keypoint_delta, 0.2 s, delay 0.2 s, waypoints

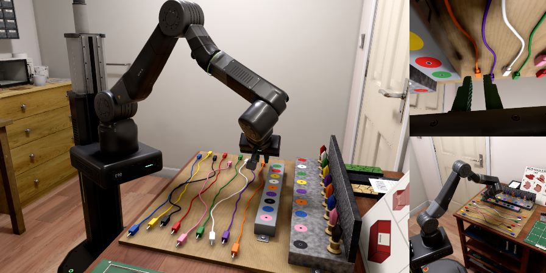R 178 355 907, 21 71 67, -95 0 30, 17. Camera 407, 0 30 95, 100 0 0

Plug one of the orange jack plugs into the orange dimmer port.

R504519511510481517501481519
